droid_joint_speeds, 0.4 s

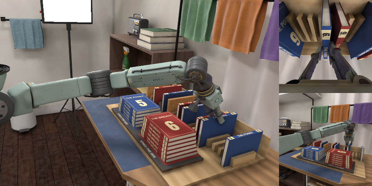R joints -16 90 72 66 -56 -83 -47, 978 -171 128, 57 1 -82, 0 100 0, 19. Torso joints 604. Base. Camera 339 -748 526, 42 83 -36, 90 -43 5

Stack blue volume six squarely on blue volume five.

[0.00, 0.00, 0.00, -0.01, 0.00, 0.00, 0.01, 0.94, 0.000, 0.000, 0.000, 0.000]
